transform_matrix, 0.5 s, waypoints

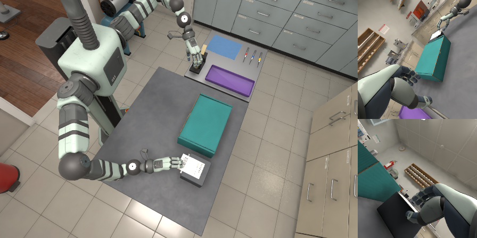R 544 -296 82, 74 30 -60, 56 21 80, 26, tips 12 20 104, 18 58 105, 3 58 105, -10 59 102. L 457 205 213, 13 -12 -98, -73 66 -18, 47, tips 13 -10 105, 18 -69 105, 3 -70 105, -11 -70 102. Base. Camera 562 -491 929, -9 44 -89, 95 30 5
right matrix: -0.369 0.560 0.742 0.544 0.929 0.211 0.303 -0.296 0.013 0.801 -0.598 0.082; gripper: 0.026; thumb: 0.012 0.020 0.104; index: 0.018 0.058 0.105; middle: 0.003 0.058 0.105; ring: -0.010 0.059 0.102
left matrix: -0.670 -0.730 0.135 0.457 -0.743 0.660 -0.116 0.205 -0.005 -0.178 -0.984 0.213; gripper: 0.047; thumb: 0.013 -0.010 0.105; index: 0.018 -0.069 0.105; middle: 0.003 -0.070 0.105; ring: -0.011 -0.070 0.102
base: 0.000 0.000 0.000

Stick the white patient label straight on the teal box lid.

right matrix: -0.368 0.560 0.742 0.564 0.930 0.210 0.303 -0.287 0.013 0.802 -0.598 0.082; middle: 0.003 0.059 0.106
left matrix: -0.670 -0.730 0.135 0.458 -0.743 0.659 -0.116 0.205 -0.004 -0.178 -0.984 0.212
